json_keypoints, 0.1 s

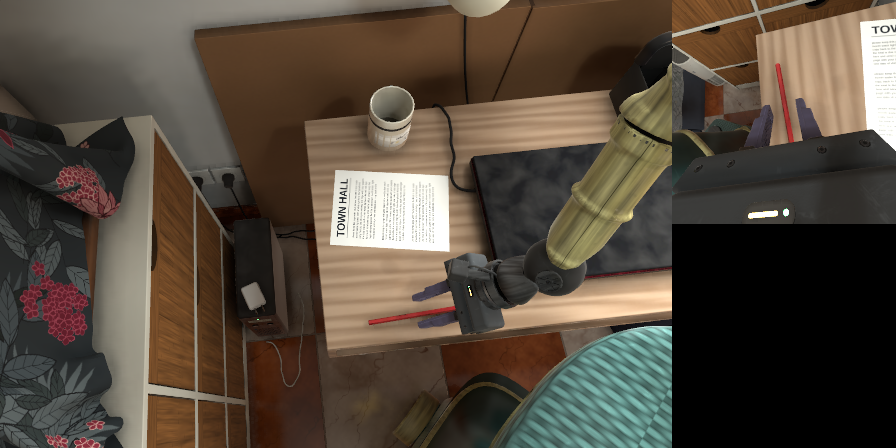R 81 359 35, -49 45 -75, 67 75 0, 33. Camera -125 360 841, 27 24 -93, 63 -78 -2
{"arm": {"points": [140.3, 305.8, 124.3, 63.3, 339.7, 34.7, 98.6, 379.2, 35.0]}}

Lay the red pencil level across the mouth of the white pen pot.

{"arm": {"points": [144.5, 301.1, 122.4, 67.6, 334.5, 32.6, 102.9, 374.0, 32.6]}}
